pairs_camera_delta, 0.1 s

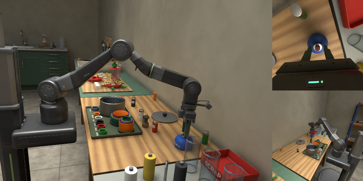R 237 200 991, -6 96 28, -5 28 -96, 42. Base. Camera 533, 6 -96 -28

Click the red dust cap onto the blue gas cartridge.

position x=-1 y=+0 z=+0 grip=+5 | base forward=+0 left=+0 turn_left=+0.0
